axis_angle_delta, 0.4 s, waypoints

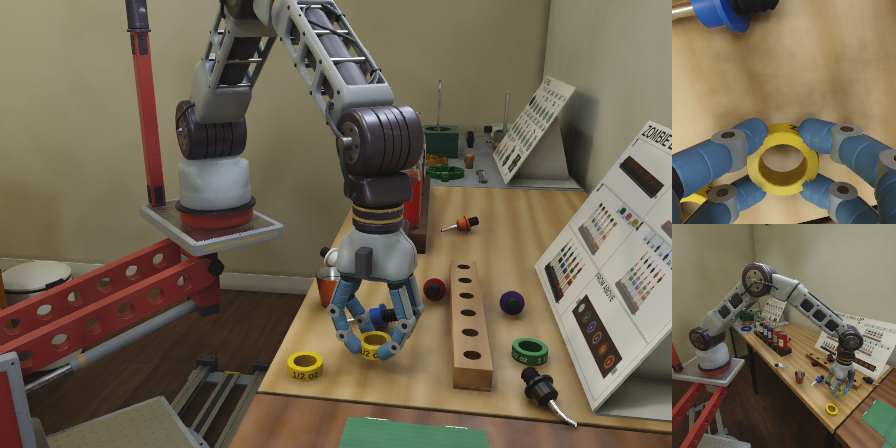R 225 -660 34, 0 -1 -100, 49 -87 1, 16, tips 20 -16 146, 18 16 146, -18 16 146, -18 -18 146. Base. Camera -188 -1155 400, 55 77 -31, 81 -58 -1

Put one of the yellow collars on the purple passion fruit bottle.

position: 4.4 7.5 5.7; rotation: 1.00 -0.06 -0.07 0.1; gripper: 0.1; thumb: -0.2 1.6 -0.7; index: 0.1 -2.5 -1.2; middle: 0.1 -2.5 -1.2; ring: 0.1 2.6 -1.2
base: 0.0 0.0 0.0
